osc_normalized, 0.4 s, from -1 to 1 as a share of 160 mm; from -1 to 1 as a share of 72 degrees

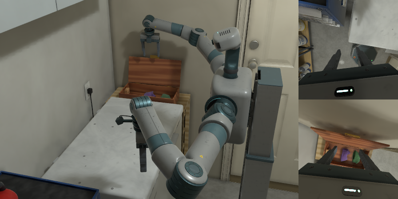R 633 -685 1104, 3 -26 -96, -100 -8 0, 91. L 342 423 1043, 0 0 -100, 33 -94 0, 63. Base. Camera 4 1402 1854, 27 -85 -45, -96 -29 -2

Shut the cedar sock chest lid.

[-0.003, -0.216, 0.002, -0.024, 0.004, -0.009, -0.42, 0.000, 0.000, 0.000, 0.000, 0.000, 0.000, 0.02, 0.000, 0.000, 0.000]
